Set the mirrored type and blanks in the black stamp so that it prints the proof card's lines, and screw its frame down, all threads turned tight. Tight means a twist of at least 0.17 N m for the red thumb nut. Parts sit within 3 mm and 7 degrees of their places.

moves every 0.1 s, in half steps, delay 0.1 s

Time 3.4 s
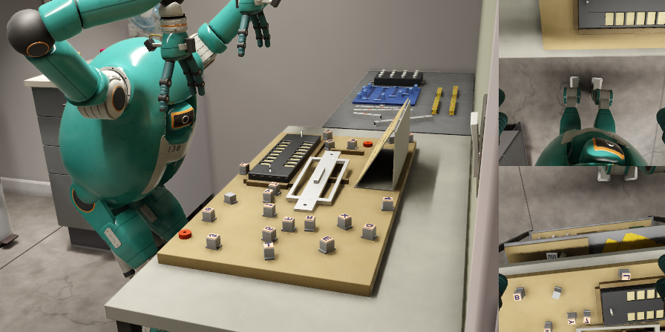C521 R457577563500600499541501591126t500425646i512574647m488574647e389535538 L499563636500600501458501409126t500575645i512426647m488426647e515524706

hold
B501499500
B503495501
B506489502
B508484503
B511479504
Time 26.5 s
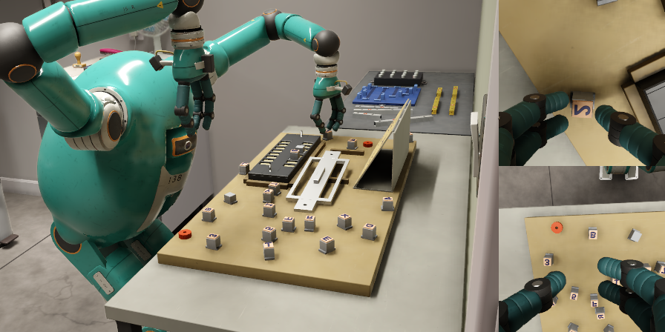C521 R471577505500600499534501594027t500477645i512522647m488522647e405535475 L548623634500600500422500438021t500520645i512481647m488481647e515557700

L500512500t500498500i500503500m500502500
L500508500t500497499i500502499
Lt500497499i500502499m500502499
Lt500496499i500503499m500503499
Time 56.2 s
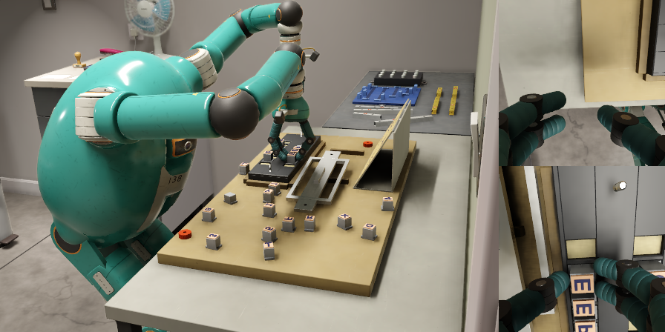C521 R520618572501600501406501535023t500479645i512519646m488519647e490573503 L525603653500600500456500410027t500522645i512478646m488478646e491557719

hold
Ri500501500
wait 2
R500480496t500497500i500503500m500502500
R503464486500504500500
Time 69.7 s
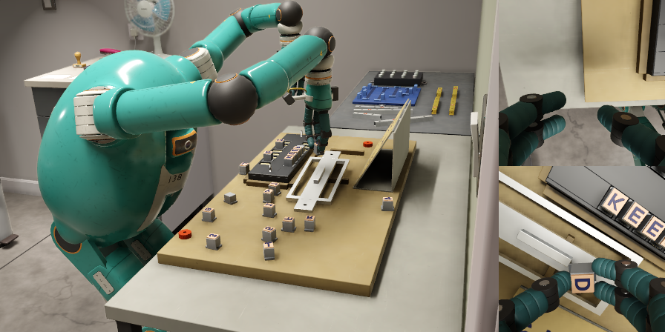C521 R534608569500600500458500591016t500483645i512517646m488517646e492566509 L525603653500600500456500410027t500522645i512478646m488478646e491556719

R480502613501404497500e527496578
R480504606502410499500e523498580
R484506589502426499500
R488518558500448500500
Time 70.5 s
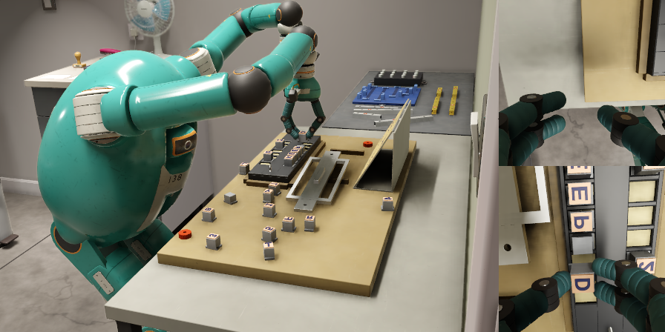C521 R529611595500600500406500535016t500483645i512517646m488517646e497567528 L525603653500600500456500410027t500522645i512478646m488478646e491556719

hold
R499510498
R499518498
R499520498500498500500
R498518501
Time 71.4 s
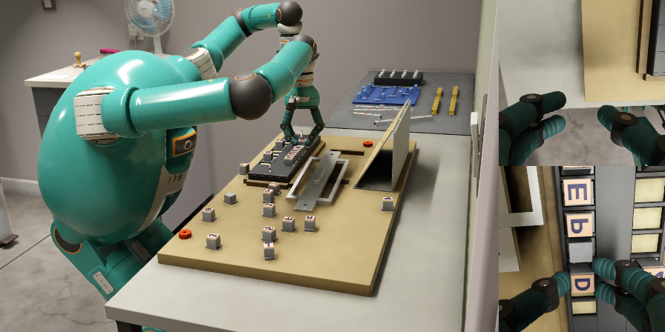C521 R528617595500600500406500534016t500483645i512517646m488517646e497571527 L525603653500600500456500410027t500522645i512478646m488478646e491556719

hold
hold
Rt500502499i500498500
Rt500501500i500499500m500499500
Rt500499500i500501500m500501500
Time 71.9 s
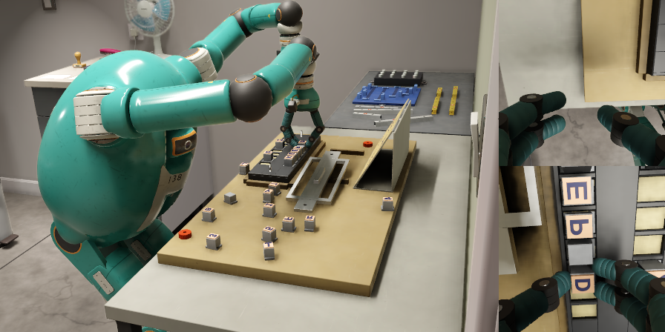C521 R528618595501600501406500534016t500483645i512517646m488517646e497571527 L525603653500600500456500410027t500522645i512478646m488478646e491556719

Rt500498500i500502500m500502500
Rt500497500i500503500m500504500
R500500500i500503500m500503500
Rt500497500i500502500
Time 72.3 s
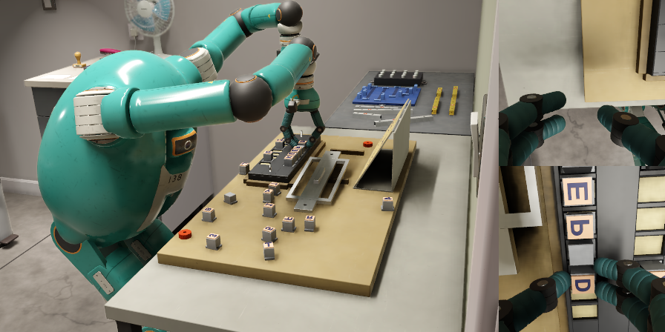C521 R529618595501600501406500534020t500481645i512519646m488519646e497571527 L525603653500600500456500410027t500522645i512478646m488478646e491556719

hold
Rt500498500
Ri500501500
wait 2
R500482496500502500500t500497500i500502500m500503500
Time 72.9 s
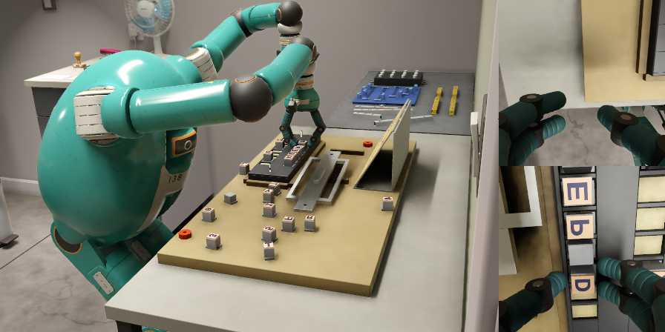C521 R528618595501600501406500534026t500478645i512521646m488521646e497571527 L525603653500600500456500410027t500522645i512478646m488478646e491556719

R497464488500506500500i500502500
R491460456500514500500m500502500
R482468421498522501500
R476478396498526501500e470488405
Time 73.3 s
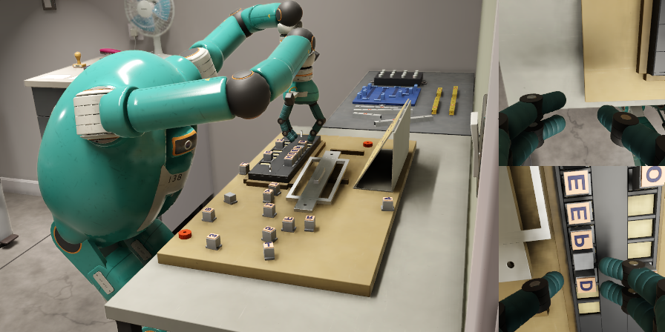C521 R527611588501600500409501541031t500475645i512523646m488523646e496569523 L525603654500600500456500410027t500522645i512478646m488478646e491556719

R475486388501528502500e462490401
R474492386501530502500
R473496384499532503500
R473498384498530501500
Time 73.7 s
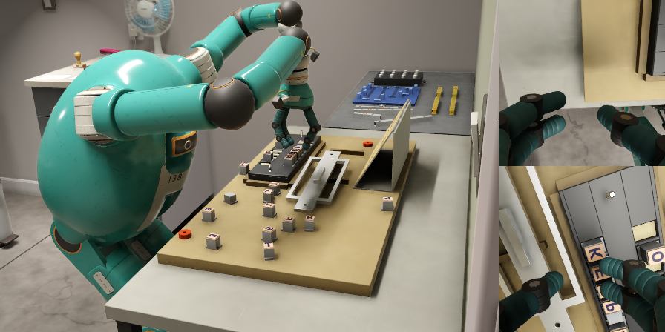C521 R521608561501600501422500562031t500475645i512523646m488523646e486568496 L525603653500600500456500410027t500522645i512478646m488478646e490556719

R473498384498530501500
R473500384498530501500e427494421
R474500383499530503500 Le503504498
R474500383498530501500
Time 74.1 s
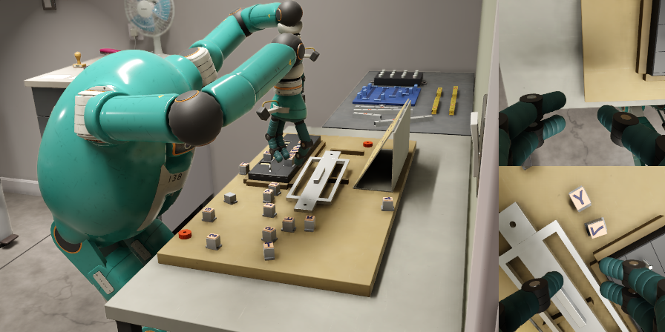C521 R517608539501600500435500576031t500475645i512523646m488523646e475568482 L525603653500600500456500410027t500522645i512478646m488478646e490556719

R474502386498530501500
R474496386500530500500e414490448
R473500384498530501500
R474502383498530501500
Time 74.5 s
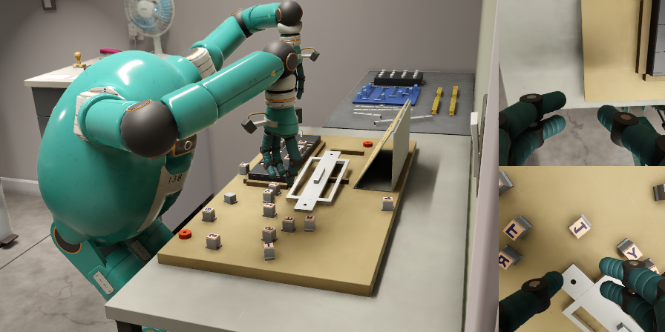C521 R512608514501600501454500589031t500475645i512523646m488523646e457568469 L525603653500600500456500410027t500522645i512478646m488478646e491557719

R474504383498530501500
R474506383498530501500
R474510386498528501500
R475518392498528501500
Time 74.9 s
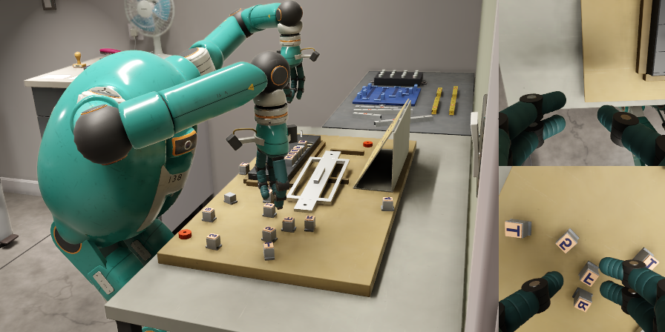C521 R506609489500600500475500597031t500475645i512523646m488523646e440567462 L525603653500600500456500410027t500522645i512478646m488478646e491557719

R479524404499526498500
R485532436499518498500e466494496
R491534468498510501500e484498498
R498522489498506501500
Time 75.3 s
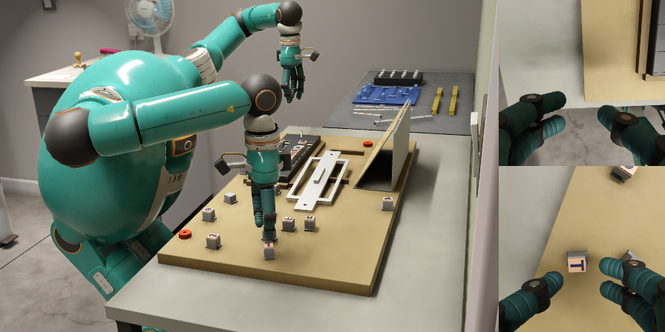C521 R503615472500600500490500600031t500475645i512523646m488523646e430566459 L525603653500600500456500410027t500522645i512478646m488478646e491557719

hold
hold
hold
R501516502500498500500t500504500i500495500m500495500
R502532503
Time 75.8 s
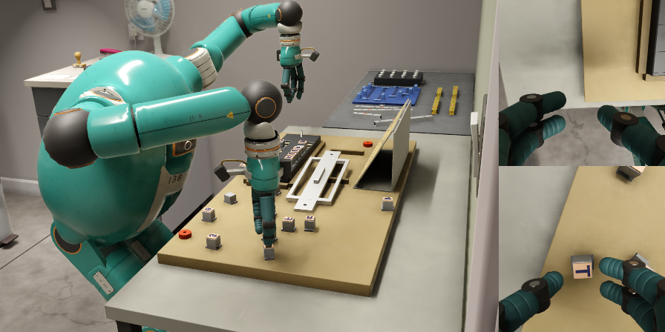C521 R503617471500600500492500600031t500475645i512523646m488523646e429567459 L525603653500600500456500410027t500522645i512478646m488478646e491557719

R501532502t500504500
R500522500t500504500i500496500m500496500
R500514500t500501500i500499500m500499500
R500508500t500504499i500497499m500497499
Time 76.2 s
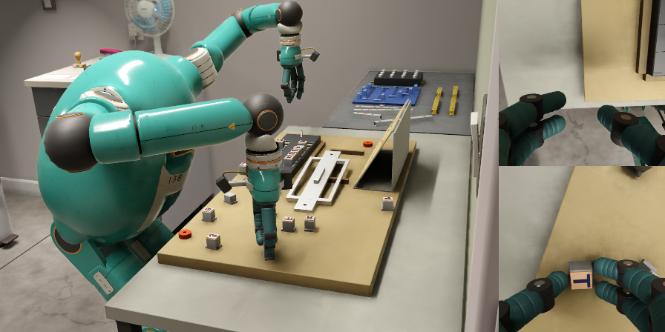C521 R503622472500600500492500600021t500480645i512518646m488518646e429569459 L525603653500600500456500410027t500522645i512478646m488478646e491557719

Rt500501500i500499500m500499500
Rt500504499i500497499m500497499
R500500500
hold
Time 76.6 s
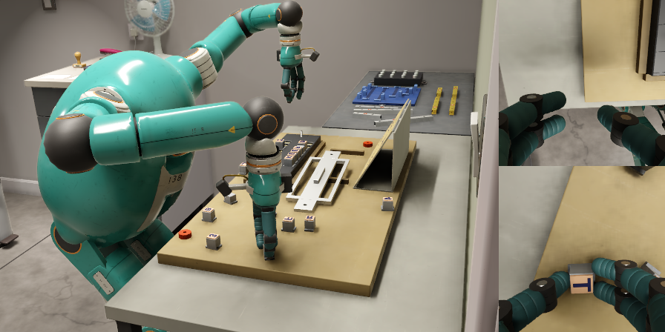C521 R503624472500600500491500600018t500482645i512516646m488517646e429569459 L525603653500600500456500410027t500522645i512478646m488478646e491557719

R500498500
R500482500500504500500
R502460506500510500500
R503438527500526500500
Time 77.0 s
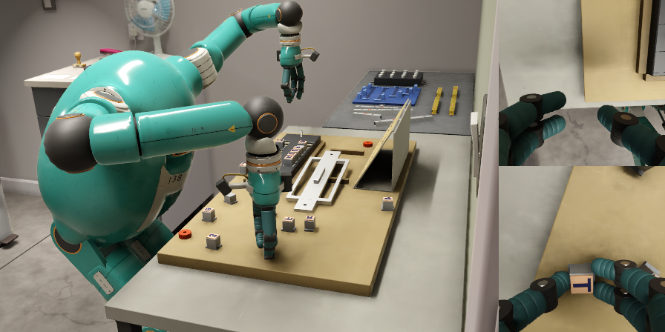C521 R503622472500600500493500600017t500482645i512516646m488516646e429569459 L525603653500600500456500410027t500522645i512478646m488478646e491557719

R505430552500542500500
R507446584500552500500
R508470609501556502500
R507488622501560502500e551494512
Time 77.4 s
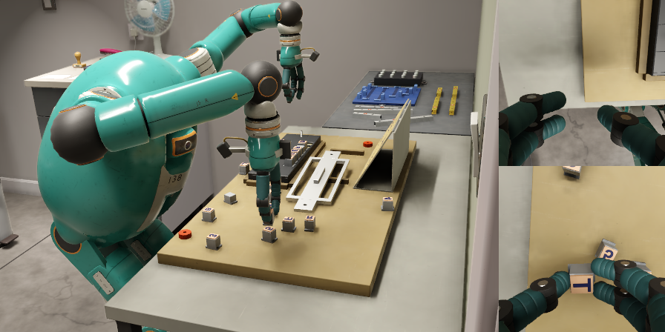C521 R503609482501600499520501598017t500482645i512516646m488516646e433566460 L525603653500600500456500410027t500522645i512478646m488478646e491557719

R507498622501560502500e559494517
R507500622501560502500e567492523
R507500622503560501500
R507500622503560501500
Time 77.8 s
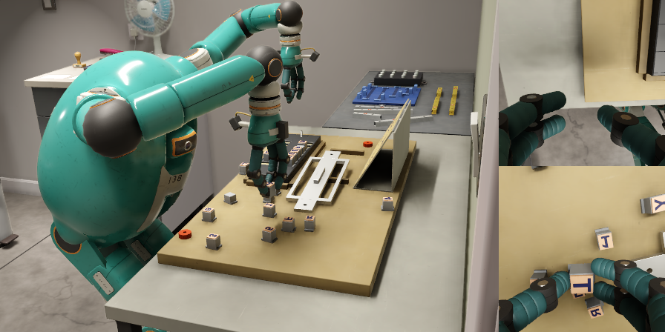C521 R505608511500600499563501577017t500482645i512516646m488516646e450564466 L525603653500600500456500410027t500522645i512478646m488478646e491557719

R507502622501560502500
R507500622501560502500
R507500622501560502500
R509500621501560502500e581482569
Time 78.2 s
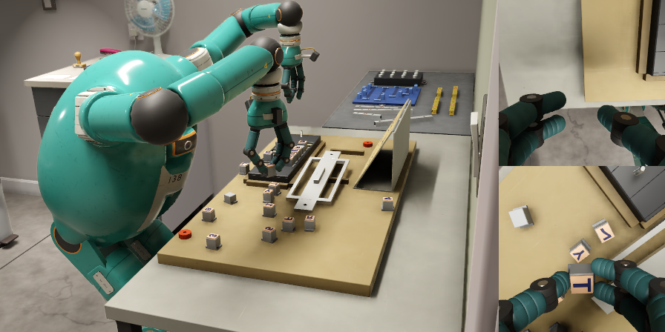C521 R506608534500600499588500548017t500482645i512516646m488516646e463563474 L525603653500600500456500410027t500522645i512478646m488478646e491557719

R509500621500560500500e574476578 Le497496499
R506500620500560500500e569476584
R506502620500558500500e564478592
R507500614500556500500
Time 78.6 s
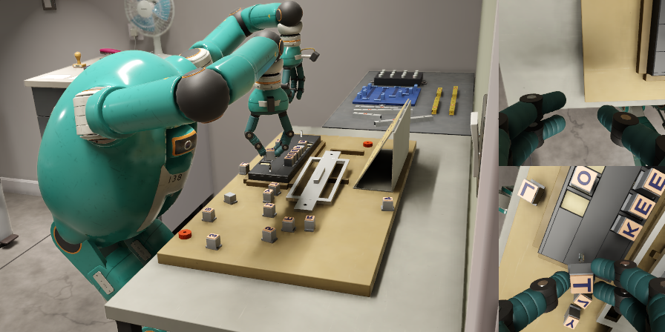C521 R507609560500600499600500507017t500482645i512516646m488516646e480559491 L525603653500600500456500410027t500522645i512478646m488478646e491556719

R507504603500552500500
R506514575502538499500
R503518546502524499500
R500514519501512502500
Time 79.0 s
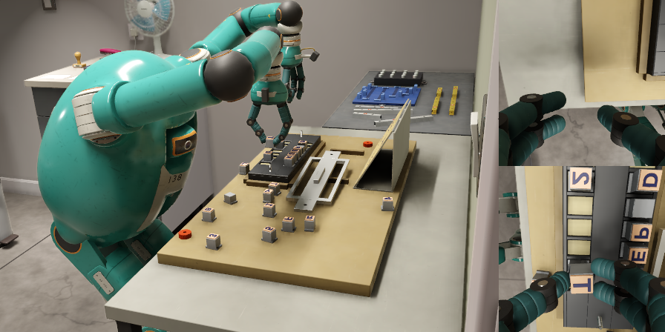C521 R508610581500600498596499471017t500482645i512516646m488516646e489556509 L525603654500600500456500410027t500522645i512478646m488478646e490556719

R500504504
R500500500502500499500
hold
hold
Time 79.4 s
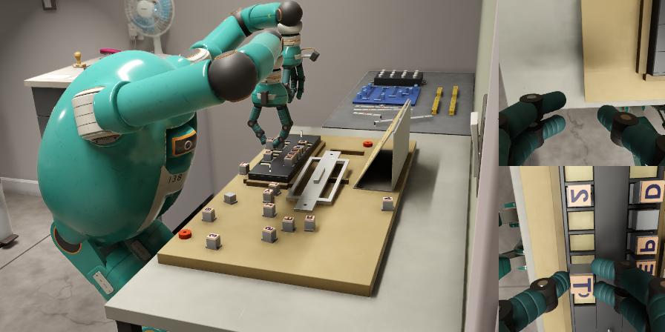C521 R508611584500600499594500466017t500482645i512516646m488516646e490557511 L525603653500600500456500410027t500522645i512478646m488478646e490556719

R501508497
R501518497
R501520497500498500500
R502518499
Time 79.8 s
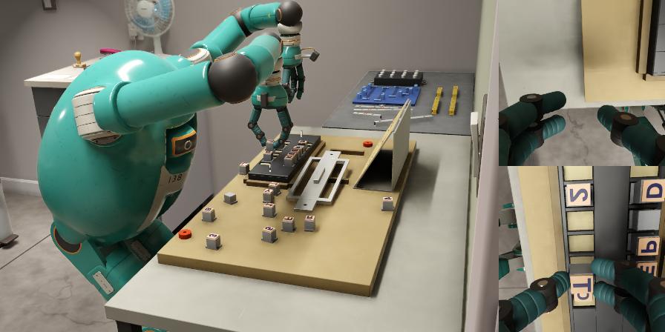C521 R508613583500600499594500466017t500482645i512516646m488516646e490558511 L525603653500600500456500410027t500522645i512478646m488478646e490556719

R502516499
R500514500
R500512500
R500508500
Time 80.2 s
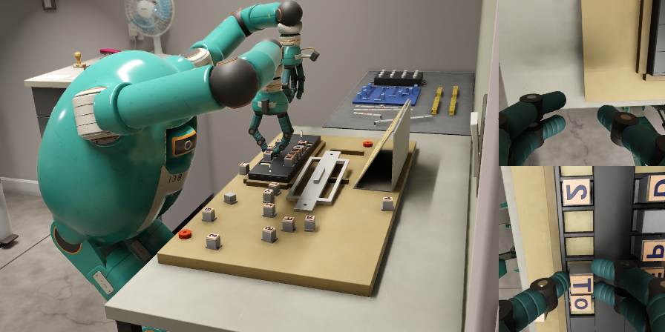C521 R508617583500600499594499467017t500482645i512516646m488516646e491560510 L525603653500600500456500410027t500522645i512478646m488478646e490556719

R500504500t500503499i500498500
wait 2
Rt500501500i500499500m500499500
Rt500499500i500500499m500499500
Rt500498500i500502500m500502500
Rt500497500i500503500m500503500
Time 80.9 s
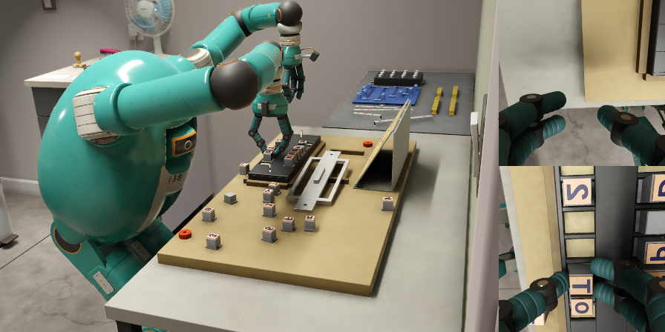C521 R508618583500600499594500467017t500482645i512516646m488516646e491560510 L525603653500600500456500410027t500522645i512478646m488478646e490556719

Ri500503500
hold
Ri500502500m500502500
Rt500499500i500502500
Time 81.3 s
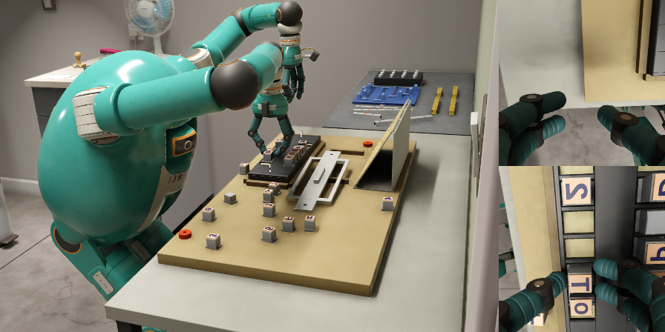C521 R508618583500600499594500467025t500478645i512520646m488520646e491560510 L525603653500600500456500410027t500522645i512478646m488478646e490556719

Ri500502501m500502501
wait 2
R499482498t500497500i500503500m500502500
R496466493500504500500m500502500
R484460468500512500500
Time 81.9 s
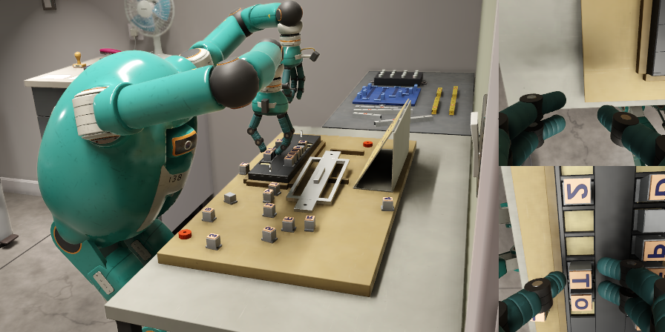C521 R508614583500600499594499466029t500476645i512523647m488522647e490558510 L525603653500600500456500410027t500522645i512478646m488478646e490556719

R469464437498518501500e463474438
R456474414501522502500e447478418
R450484404501524502500
R447494399498526501500
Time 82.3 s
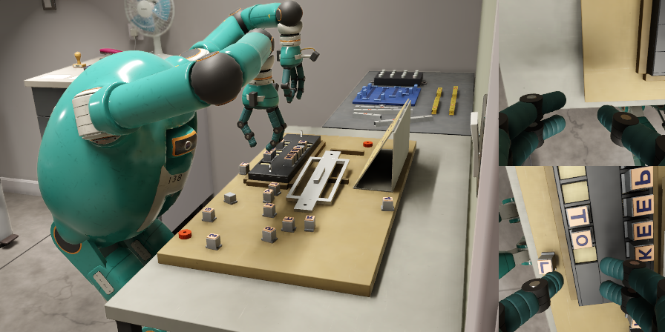C521 R500608566500600500588500452031t500475645i512524647m488523647e480554493 L525603653500600500456500410027t500522645i512478646m488478646e490556719

R447500399498526501500
R447504399500524500500
R448510401500524500500
R453520409499524503500
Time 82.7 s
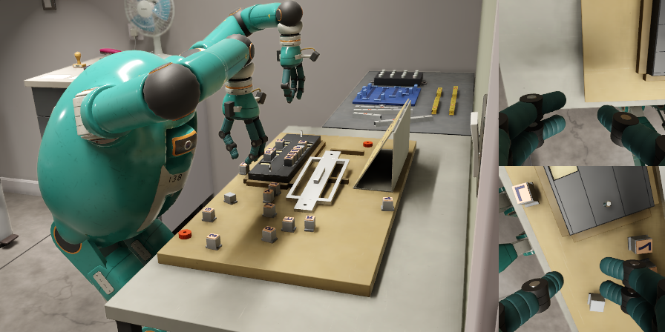C521 R490609547501600500579499438031t500475645i512524647m488523647e466555479 L525603653500600500456500410027t500522645i512478646m488478646e490556719

R460530423499522503500
R476536451498514501500
R489534479498508501500e478510488
R498522494e496504498
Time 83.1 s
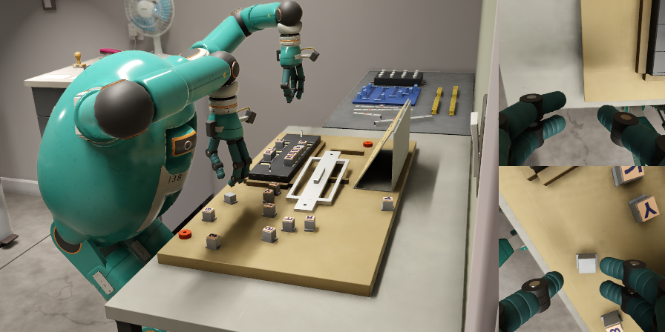C521 R483615533500600500570500428031t500475645i512524647m488523647e448558467 L525603653500600500456500410027t500522645i512478646m488478646e490556719

Re501500502
hold
hold
R501518497t500504500i500495500m500495500
R503536493
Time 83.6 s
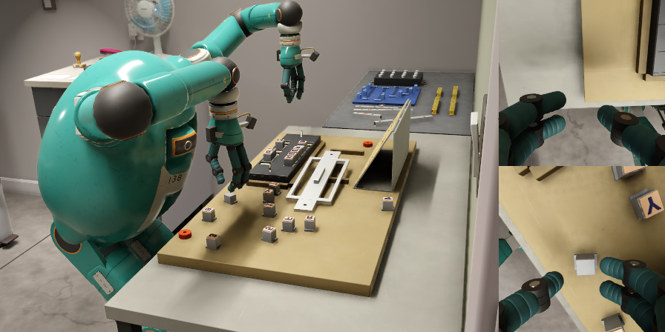C521 R483617532500600500569500428031t500475645i512523647m488523647e448559466 L525603653500600500456500410027t500522645i512478646m488478646e490556719

R501536494502502499500t500504500i500495500m500495500
R499526498t500504501i500496500m500496500
R500516500t500500501i500499500m500499500
R501510502t500504499i500497499m500496499
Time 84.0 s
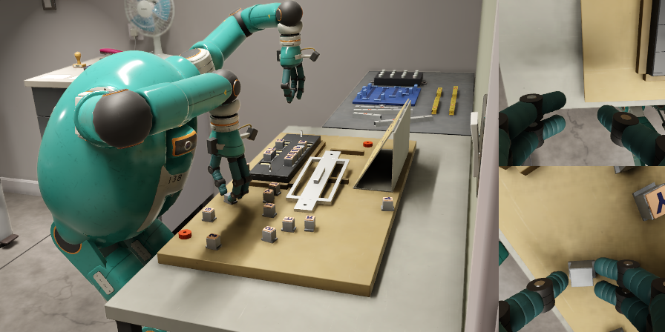C521 R483624532500600500569500427021t500480645i512518647m488518647e447562465 L525603653500600500456500410027t500522645i512478646m488478646e490556719

Rt500501500i500499500m500499500
Rt500504499i500497499m500497499
hold
hold
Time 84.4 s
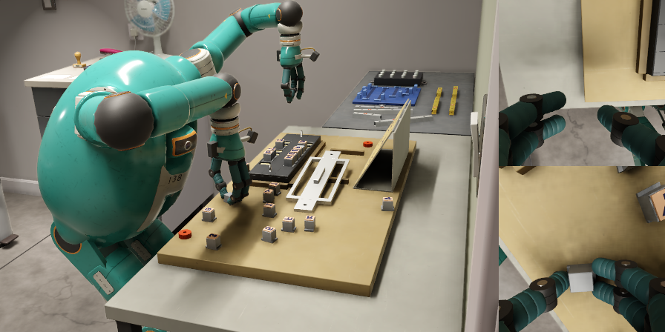C521 R483625532500600501569500427017t500482645i512516646m488516646e448563465 L525603653500600500456500410027t500522645i512478646m488478646e490556719

R500480500500498500500t500503499
R503458505500496500500
R516440528500490500500
R529432555500484500500
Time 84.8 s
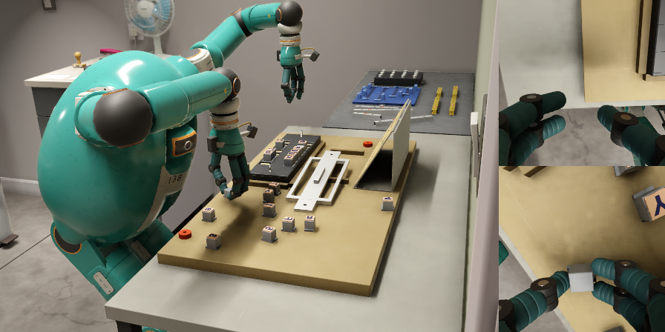C521 R484621532500600501570500428017t500482645i512516646m488516646e448561466 L525603653500600500456500410027t500522645i512478646m488478646e490556719

R542442583500480500500e590468558
R549462602500478500500e604472576
R553482611500478500500
R556494612500478500500t500503499m500497499
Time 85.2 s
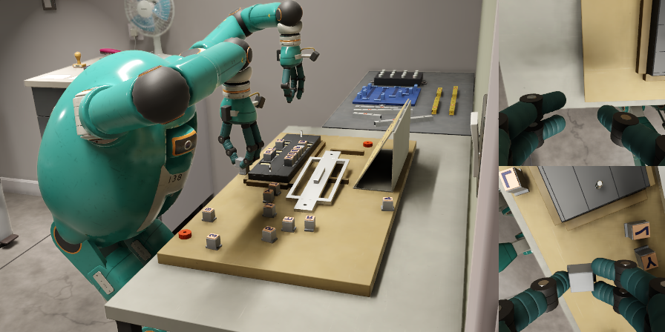C521 R493609551500600500580500440016t500482645i512516646m488516646e471554483 L525603653500600500456500410027t500522645i512478646m488478646e490556719

R556498612500478500500t500504499
R556502612502478499500i500497500
R552506607502480499500
R547508596502480499500i500497499m500496499e546502594
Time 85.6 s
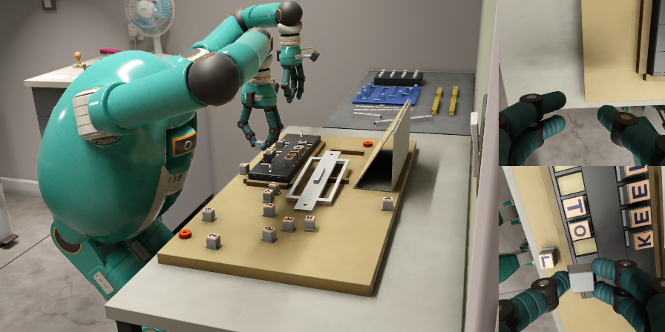C521 R503608573500600500588500452016t500483645i512516646m488516646e484555500 L525603653500600500456500410027t500522645i512478646m488478646e490556719

R536516570502486499500
R521520544502492499500t500503499m500497499
R509512518i500498499
R502504503502498499500t500502499m500498500
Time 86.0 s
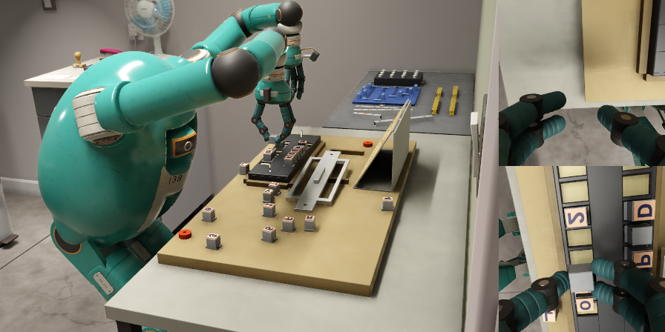C521 R510611589499600500592501462016t500483645i512516646m488515646e492556516 L525603653500600500456500410027t500522645i512478646m488478646e491557719

Rt500503499
hold
R500502500t500504499m500497499
R499510498503504501500
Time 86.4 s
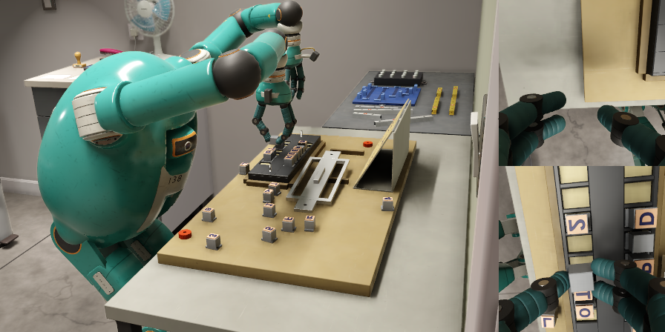C521 R510612589500600500593501463016t500483645i512516646m488516647e492557516 L525603653500600500456500410027t500522645i512478646m488478646e490557719

R501518497504506502500
R501520497504506502500t500503499i500498500
R499518498504506502500t500502499
R499518498m500498499
